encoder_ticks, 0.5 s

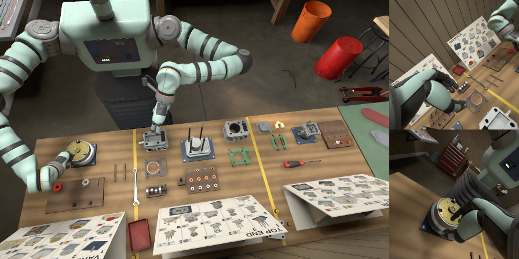R joints 91 47 -111 68 -79 110 8, 448 -251 104, -9 -9 -99, -95 29 6, 14, tips 13 21 104, 13 57 106, 6 37 62. L joints 65 72 -45 137 92 -87 102, 407 135 279, -5 -26 -97, -98 17 0, 30, tips 13 -18 105, 18 -61 105, 4 -60 105. Torso joints 277. Base. Camera 775 202 965, -43 10 -89, 14 99 5
3083,2585,782,2827,1151,3300,2137,14,13,21,104,13,57,106,6,37,62,2791,2872,1540,3612,3094,1055,3206,30,13,-18,105,18,-61,105,4,-60,105,277,0,0,2048

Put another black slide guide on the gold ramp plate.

2976,2607,889,2661,1319,3191,2474,13,13,21,104,13,57,106,5,37,62,2791,2872,1540,3612,3095,1055,3206,30,13,-18,105,18,-60,105,4,-61,105,277,0,0,2048
